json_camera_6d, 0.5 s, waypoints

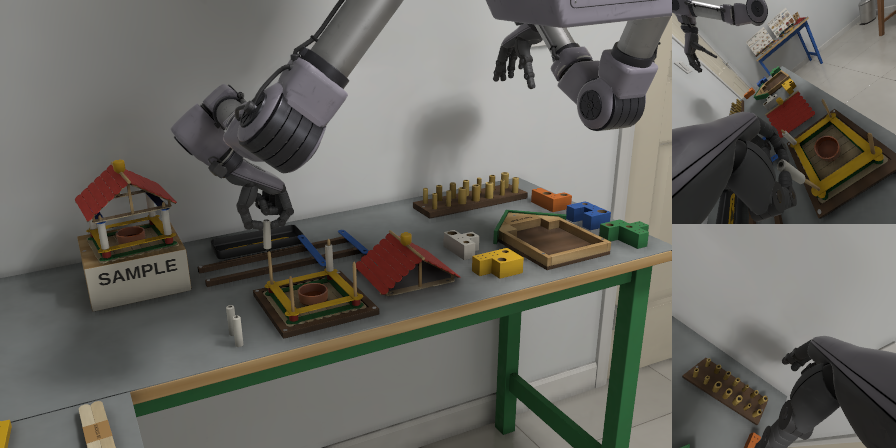R 408 -329 1606, 5 93 37, -39 -33 86, 96, tips 15 -12 123, 26 105 124, 5 106 125, -16 106 122, -40 102 103. L -125 9 1303, 5 93 36, -92 19 -34, 2, tips 16 -32 108, 22 -55 110, 5 -44 69, -11 -41 62, -27 -38 56. Base. Camera 628, -5 -93 -37
{"right": {"position": [0.408, -0.329, 1.606], "rotation": [-0.921, 0.185, -0.342, -0.385, -0.326, 0.863], "gripper": 0.096, "thumb": [0.015, -0.012, 0.123], "index": [0.026, 0.105, 0.124], "middle": [0.005, 0.106, 0.125], "ring": [-0.016, 0.106, 0.122], "little": [-0.040, 0.102, 0.103]}, "left": {"position": [-0.125, 0.009, 1.303], "rotation": [0.382, 0.318, -0.868, -0.923, 0.185, -0.338], "gripper": 0.002, "thumb": [0.016, -0.032, 0.108], "index": [0.022, -0.055, 0.110], "middle": [0.005, -0.044, 0.069], "ring": [-0.011, -0.041, 0.062], "little": [-0.027, -0.038, 0.056]}, "base": [0.000, 0.000, 0.000]}

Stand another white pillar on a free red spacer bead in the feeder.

{"right": {"position": [0.408, -0.329, 1.606], "rotation": [-0.922, 0.184, -0.342, -0.385, -0.326, 0.863], "gripper": 0.096, "thumb": [0.015, -0.012, 0.123], "index": [0.026, 0.105, 0.124], "middle": [0.005, 0.106, 0.125], "ring": [-0.016, 0.106, 0.122], "little": [-0.040, 0.102, 0.103]}, "left": {"position": [-0.124, 0.024, 1.310], "rotation": [0.381, 0.315, -0.869, -0.921, 0.208, -0.329], "gripper": 0.000, "thumb": [0.016, -0.034, 0.107], "index": [0.022, -0.053, 0.108], "middle": [0.005, -0.044, 0.070], "ring": [-0.011, -0.041, 0.062], "little": [-0.027, -0.038, 0.056]}, "base": [0.000, 0.000, 0.000]}
